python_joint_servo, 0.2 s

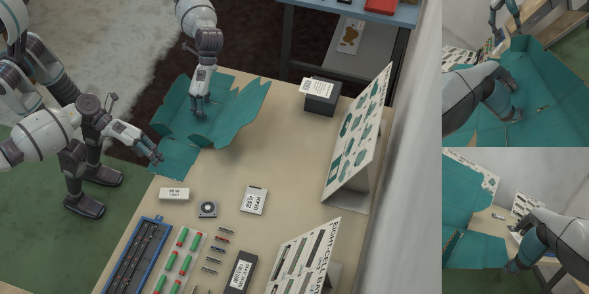R joints 35 63 -53 135 -18 -77 96, 569 -268 898, 48 -2 -87, 82 -34 46, 92, tips 22 1 153, 30 116 155, 6 112 154. L joints 64 39 -58 102 74 -62 -41, 642 42 844, 12 0 -99, -6 100 -1, 56, tips 21 -20 153, 30 -96 154, 6 -97 155. Torso joints 502. Base. Camera 1212 -1196 2352, -23 57 -79, 94 34 -3
right.servo_j([0.619, 1.096, -0.916, 2.364, -0.310, -1.337, 1.680])
right.gripper.move(0.092)
right.move_thumb(0.022, 0.001, 0.153)
right.move_index(0.030, 0.116, 0.155)
right.move_middle(0.006, 0.112, 0.154)
left.servo_j([1.112, 0.677, -1.015, 1.786, 1.295, -1.082, -0.710])
left.gripper.move(0.056)
left.move_thumb(0.021, -0.020, 0.153)
left.move_index(0.030, -0.096, 0.154)
left.move_middle(0.006, -0.097, 0.155)
torso.move(0.502)
base.move(0.000, 0.000, 0.000)

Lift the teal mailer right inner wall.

right.servo_j([0.492, 1.058, -0.931, 2.284, -0.639, -1.306, 1.890])
right.gripper.move(0.075)
right.move_thumb(0.022, 0.011, 0.153)
right.move_index(0.030, 0.107, 0.155)
right.move_middle(0.006, 0.101, 0.154)
left.servo_j([1.099, 0.677, -1.016, 1.771, 1.302, -1.066, -0.733])
left.gripper.move(0.058)
left.move_thumb(0.023, -0.019, 0.153)
left.move_index(0.031, -0.097, 0.155)
left.move_middle(0.006, -0.096, 0.155)
torso.move(0.501)
